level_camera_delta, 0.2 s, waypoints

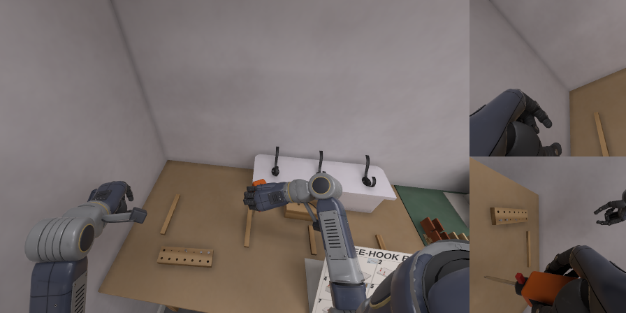R 77 579 372, -26 74 62, -92 1 -39, 36, tips 17 21 124, 21 71 125, 4 71 125, -12 68 122, -27 67 109. L -293 491 295, -5 97 26, 20 26 -95, 13, tips 15 -27 124, 15 -67 126, 6 -43 74, -10 -41 66, -22 -39 60. Base. Camera 1707, 0 71 70, 100 0 0

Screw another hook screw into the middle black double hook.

R453501478499488500485t500538486i499479494m500489497r501495498l500500500 L500500500500500500501t500500500i500500500m500500500r500500500l500500500 B500500500
